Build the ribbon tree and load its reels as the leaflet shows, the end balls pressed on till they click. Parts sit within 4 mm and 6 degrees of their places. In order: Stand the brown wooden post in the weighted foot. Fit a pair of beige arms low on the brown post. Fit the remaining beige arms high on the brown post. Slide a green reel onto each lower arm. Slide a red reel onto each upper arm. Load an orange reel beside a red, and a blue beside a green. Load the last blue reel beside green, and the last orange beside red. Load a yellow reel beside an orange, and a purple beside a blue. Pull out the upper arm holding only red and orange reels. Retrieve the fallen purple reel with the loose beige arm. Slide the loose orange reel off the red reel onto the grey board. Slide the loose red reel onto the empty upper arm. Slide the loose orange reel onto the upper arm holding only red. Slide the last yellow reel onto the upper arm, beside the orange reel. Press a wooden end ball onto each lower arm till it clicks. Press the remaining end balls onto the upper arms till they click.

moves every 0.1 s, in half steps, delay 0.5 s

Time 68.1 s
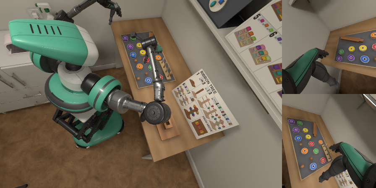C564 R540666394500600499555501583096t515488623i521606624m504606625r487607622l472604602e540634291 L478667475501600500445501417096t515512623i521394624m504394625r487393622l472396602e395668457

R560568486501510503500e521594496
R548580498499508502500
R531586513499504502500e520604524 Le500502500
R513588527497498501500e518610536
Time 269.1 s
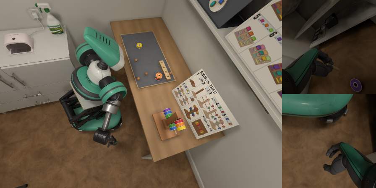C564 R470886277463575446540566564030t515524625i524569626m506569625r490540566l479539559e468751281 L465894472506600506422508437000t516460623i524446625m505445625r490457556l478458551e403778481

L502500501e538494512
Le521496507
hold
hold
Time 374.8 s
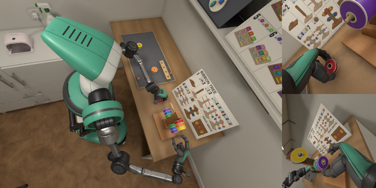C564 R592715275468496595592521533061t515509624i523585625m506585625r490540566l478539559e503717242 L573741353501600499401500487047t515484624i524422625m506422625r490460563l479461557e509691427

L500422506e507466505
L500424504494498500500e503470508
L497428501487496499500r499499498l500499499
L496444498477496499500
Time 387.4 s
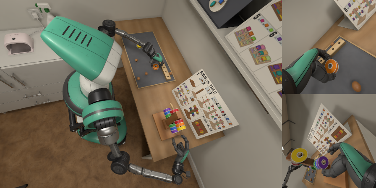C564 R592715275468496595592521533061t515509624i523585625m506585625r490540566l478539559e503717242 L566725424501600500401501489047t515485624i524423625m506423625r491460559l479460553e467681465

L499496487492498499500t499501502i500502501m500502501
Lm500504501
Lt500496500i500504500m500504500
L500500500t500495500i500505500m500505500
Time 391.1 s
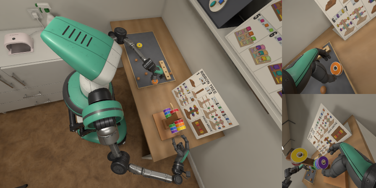C564 R592715275468496595592521533061t515509624i523585625m506585625r490540566l478539559e503717242 L566728395501600500405500469061t515491625i524415626m507416625r490460566l478461560e488686454

L500512500t500496500i500505500m500505500
Lt500496500i500505500m500505500
Lt500501500i500505500m500505500
Lt500497500i500501500m500501500
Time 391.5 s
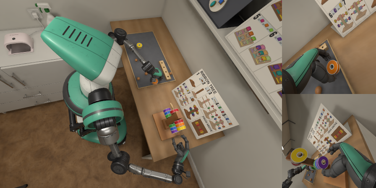C564 R592715275468496595592521533061t515509624i523585625m506585625r490540566l478539559e503717242 L565736395500600500405500469058t515490625i524416626m506417625r490460566l478461560e487688454

Lt501491499i499502500m500502499r500500498l501499498
Lt501485498i499504499m500504498r500500497
Li499505499l501500497
L500498500t501486498i500508499m500508499r500500497l500500497
L500482500t501487498r500500497
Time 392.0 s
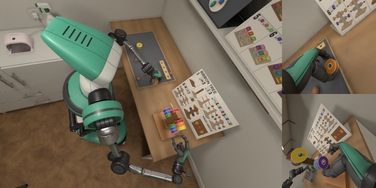C564 R592715275468496595592521533061t515509624i523585625m506585625r490540566l478539559e503717242 L565739395501600500405500469049t515487625i524422626m506423626r490460566l478461560e487689454

L500462500r500500497l500500498
L499442502r500500497l500499498
L498430499
L500424494496500498500t501486498i499507499r500499497l500499498e507470503
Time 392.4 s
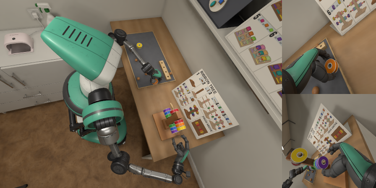C564 R592715275468496595592521533061t515509624i523585625m506585625r490540566l478539559e503717242 L565739395500600500405500469047t515484624i524422625m506423625r490460563l479460557e487689454

L502428486488498497500e505472504
L502442475478498495500
L501458466468496493500r499499499l500499498
L503468462464496492500
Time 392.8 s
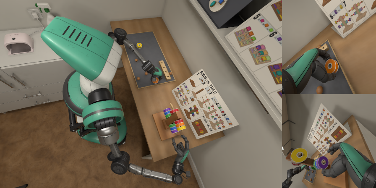C564 R592715275468496595592521533061t515509624i523585625m506585625r490540566l478539559e503717242 L565731395501600500405500469047t515485624i524423625m507424626r491460560l479460554e487687454

L504474460464496492500
L502476458464496492500r500498499
L502478458464496494500
L502478460464496494500
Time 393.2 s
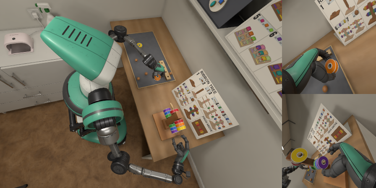C564 R592715275468496595592521533061t515509624i523585625m506585625r490540566l478539559e503717242 L566717391503600491405500468047t515485624i524423625m507424626r491459557l479459552e488682455

L502478460463496491500
L502478458463496491500e491518501
L502478458464498492500e492518499
L504480458464496492500e493524495
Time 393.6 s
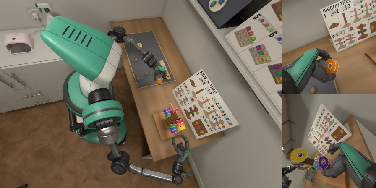C564 R592715275468496595592521533061t515509624i523585625m506585625r490540566l478539559e503717242 L567710381510593465406497465047t515485624i524423625m507424626r490458556l478458551e487685455

L502480458463496491500
L502480458464496492500
L503478456464496492500
L503480456463496491500
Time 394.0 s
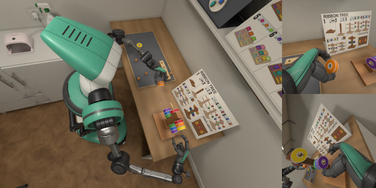C564 R592715275468496595592521533061t515509624i523585625m506585625r490540566l478539559e503717242 L568705371517580442407493464047t515485624i524423625m507424626r490457556l478458551e485689455

L503480456463496491500
L503480456464496492500
L503480456464496492500
L504482454464496492500e498548462
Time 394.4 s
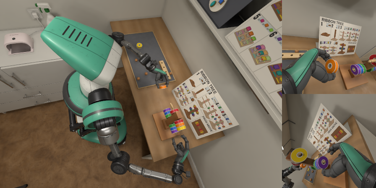C564 R592715275468496595592521533061t515509624i523585625m506585625r490540566l478539559e503717242 L569700361523560424407489464047t515485624i524423625m507424626r490457556l478458551e484695453

L504482454464496492500e498552454
L506484450464496492500e497558440
L509488447466496492500e496560431
L510494454474496494500e498548436
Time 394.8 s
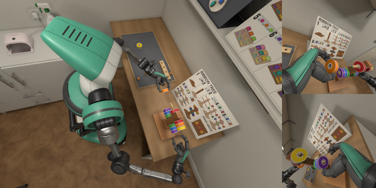C564 R592715275468496595592521533061t515509624i523585625m506585625r490540566l478539559e503717242 L570694351528536411407486465047t515485624i524423625m507424626r490457556l478458551e484704448

L510498465482496497500e497534451
L505500483e498518473
hold
L500500500
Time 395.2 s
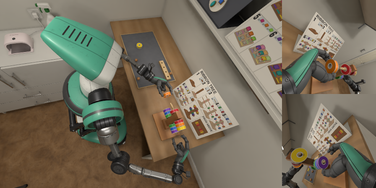C564 R592715275468496595592521532061t515509624i523585625m506585625r490540566l478539559e503717242 L571690341532510406407482467047t515485624i524423625m507424626r490457556l478458551e483716438

hold
hold
hold
L500500500502500501500
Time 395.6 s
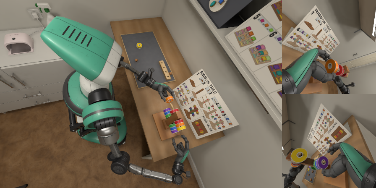C564 R592715275468496595592521533061t515509624i523585625m506585625r490540566l478539559e503717242 L573689333534495406407481468047t515485624i524423625m507424626r490457556l478458551e483723427

L502500496508502501500
L501502492512502503500
L501502492511502505500
L501500492509502504500
L504498491
